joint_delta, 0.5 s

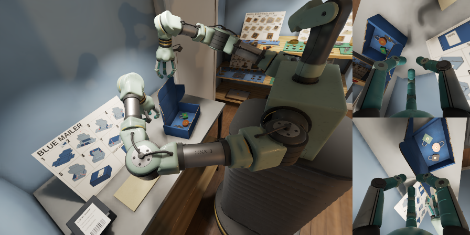R joints 108 6 -74 60 138 -134 -26, 598 -15 317, 20 3 -98, -64 76 -11, 26, tips 0 -21 146, 18 10 146, -18 11 147. L joints 90 42 -69 91 131 -110 -13, 567 187 199, 16 -32 -93, 17 94 -30, 26, tips 0 21 146, 18 -11 147, -18 -10 147. Torso joints 340. Base. Camera 94 582 677, 48 -59 -65, -84 -53 -13

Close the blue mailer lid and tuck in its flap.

R487490521493484484508501i500499500m500500500 L499500500501498501500501t500500500i500500500m500501500 B500500500
